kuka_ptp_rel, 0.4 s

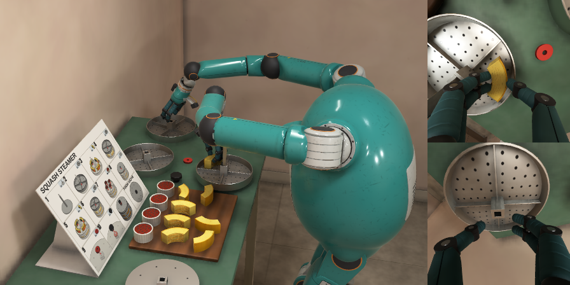R joints 84 44 -72 50 73 -61 -52, 715 -289 76, 44 -7 -90, 18 98 1, 46, tips 0 -32 145, 12 31 147, -12 31 147. L joints 94 16 -77 72 -94 85 41, 453 -85 57, 0 1 -100, 82 -57 0, 24, tips 0 21 145, 12 -20 146, -12 -20 146. Torso joints 481. Base. Camera -160 1551 1097, 31 -82 -49, -93 -36 2

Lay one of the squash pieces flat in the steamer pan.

R: GRIP(45.6)
L: PTP_REL {A1 -0.32, A2 -0.05, A3 -0.21, A4 0.02, A5 -0.24, A6 -0.30, A7 0.02}
L: GRIP(9.4)
L: SET_thumb({thumb_x 0.0, thumb_y 5.2, thumb_z 2.4})
L: SET_index({index_x 0.0, index_y -3.1, index_z 1.4})
L: SET_middle({middle_x 0.0, middle_y -4.7, middle_z 1.8})
